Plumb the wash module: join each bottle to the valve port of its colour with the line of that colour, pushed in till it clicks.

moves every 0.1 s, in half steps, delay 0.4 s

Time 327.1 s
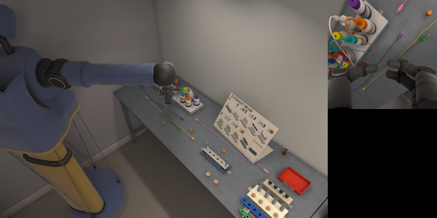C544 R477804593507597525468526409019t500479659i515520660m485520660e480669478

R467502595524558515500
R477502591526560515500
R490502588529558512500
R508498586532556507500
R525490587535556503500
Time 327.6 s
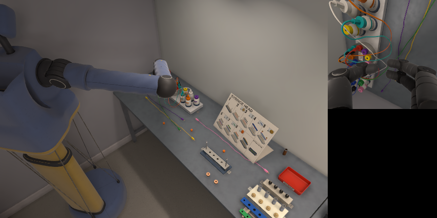C544 R465804624511591540421533448019t500479659i515520660m485520660e478695488

R542482579538554498500
R558478559540554495500
R571474528538556498500
R579476497535558503500
R580480464533558509500e498496474
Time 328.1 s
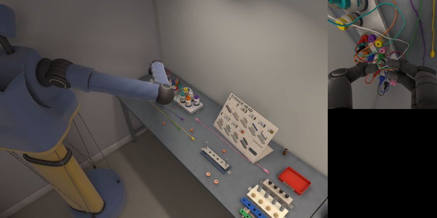C544 R468803647527580553406533500019t500479659i515520660m485520660e473714495

R578484442530558514500
R572486425526556517500
R565490414525554519500
R559492405525552521500
R555494402524550524500
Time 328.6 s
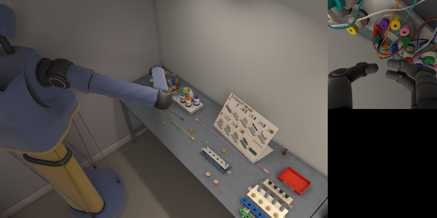C544 R491798647555565553423517561019t500479659i515520660m485520660e472717490

R545498404522548524500
R537498406520546524500e509448467
R527502408517542523500e516426478
R520504412515540523500e523400493
R512510414514538526500e524382507
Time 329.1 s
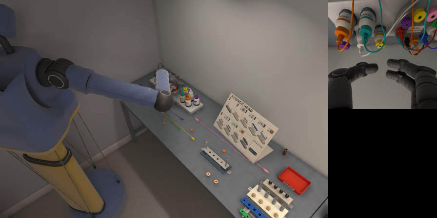C544 R506797624563566540456488589019t500479659i515520660m485520660e474707478

R507514408515540532500
R500522404513542534500
R489530400510546539500e505394525
R479536402509546541500e502422518
R469544404507546543500
